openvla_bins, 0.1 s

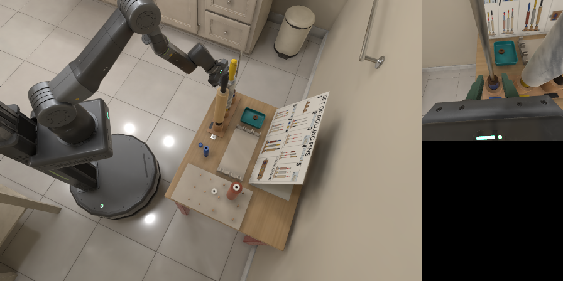R 97 -250 1166, 65 54 53, -39 84 -36, 38. Base. Camera 1092, 4 -38 -92

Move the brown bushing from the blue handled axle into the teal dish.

129 129 128 128 128 128 87 128 128 128
